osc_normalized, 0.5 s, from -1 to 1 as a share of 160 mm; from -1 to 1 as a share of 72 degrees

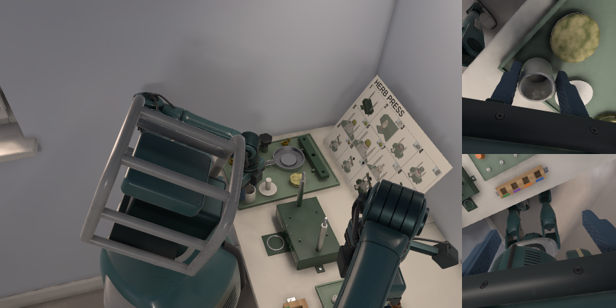R 327 -132 512, 0 0 -100, 0 -100 0, 110. L 215 455 35, 1 0 -100, 70 71 0, 47. Base. Camera 121 -436 1151, 3 69 -73, 100 -6 -1

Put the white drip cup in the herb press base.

[0.000, 0.000, 0.000, 0.000, 0.000, 0.000, -1.00, 0.002, -0.008, 0.107, 0.000, 0.001, 0.003, 0.45, 0.000, 0.000, 0.000]
